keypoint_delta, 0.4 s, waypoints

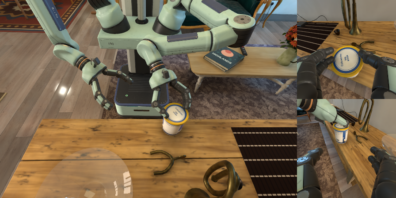R -118 494 423, 78 47 -42, -47 0 -88, 140, tips 0 -82 177, 15 81 178, -15 80 178. L 123 501 339, 41 55 -73, -90 12 -41, 70, tips 0 46 175, 15 -46 176, -15 -48 176. Camera 653, 2 79 62, 100 -2 0

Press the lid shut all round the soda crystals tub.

R500502499501497500502498499t500500500m500500500 L505485500494506502503506506t500502501i500500500m500504502
